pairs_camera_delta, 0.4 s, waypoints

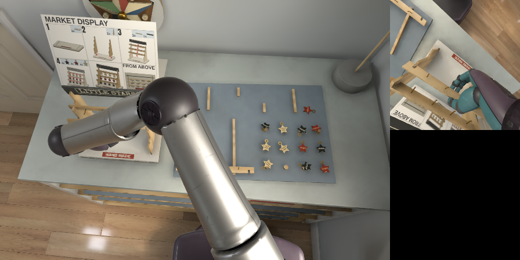R -284 -16 901, 9 -63 77, -1 77 64, 17, tips 16 31 124, 24 62 126, 6 63 125, -10 43 56, -22 42 51. Base. Camera 988, -4 -38 -92

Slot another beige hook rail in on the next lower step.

position x=+2 y=-1 z=+7 grip=-15 thumb thumb_x=+2 thumb_y=+15 thumb_z=-5 index index_x=-2 index_y=-10 index_z=-3 middle middle_x=+0 middle_y=-7 middle_z=-3 ring ring_x=+0 ring_y=+0 ring_z=+0 little little_x=+0 little_y=+0 little_z=+0 | base forward=+0 left=+0 turn_left=+0.0
